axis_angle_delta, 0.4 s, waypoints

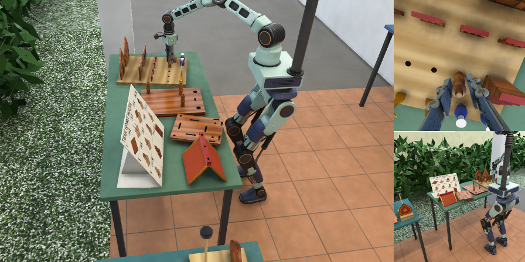R 523 -414 813, -1 0 -100, 35 -94 0, 30. Base. Camera 702 1646 1903, -14 -76 -63, -99 15 4

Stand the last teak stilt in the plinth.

position: 0.0 0.0 0.1; rotation: 0.54 -0.84 0.06 0.5; gripper: 0.0
base: 0.0 0.0 0.0
